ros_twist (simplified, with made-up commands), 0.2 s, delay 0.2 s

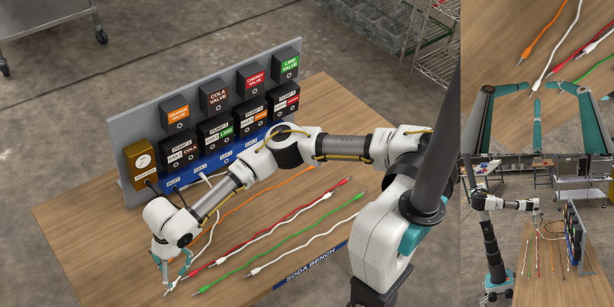R 509 235 58, 0 0 -100, -99 -14 0, 40, tips 0 -26 199, 23 13 199, -23 13 199. Base. Camera -215 737 1492, 47 -50 -73, -73 -68 -1

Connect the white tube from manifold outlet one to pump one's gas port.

twist: {linear: {x: 0.000, y: -0.002, z: 0.001}, angular: {x: 0.03, y: 0.01, z: -0.01}}
gripper: {position: 0.040}
thumb: {thumb_x: 0.000, thumb_y: 0.000, thumb_z: 0.000}
index: {index_x: 0.000, index_y: 0.000, index_z: 0.000}
middle: {middle_x: 0.000, middle_y: 0.000, middle_z: 0.000}
cmd_vel: {linear: {x: 0.000, y: 0.000}, angular: {z: 0.00}}
